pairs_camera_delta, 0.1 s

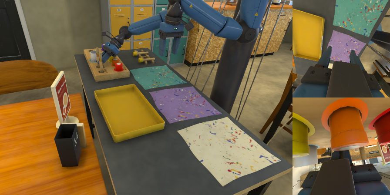R -264 -201 1100, -65 76 -2, 56 47 -68, 14. L 97 -203 863, -9 83 56, 87 -21 45, 60. Base. Camera 509, 5 -84 -54

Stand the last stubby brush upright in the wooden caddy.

R: position x=+0 y=-1 z=+0 grip=+20 | L: position x=+0 y=+0 z=+0 | base forward=+0 left=+0 turn_left=+0.0
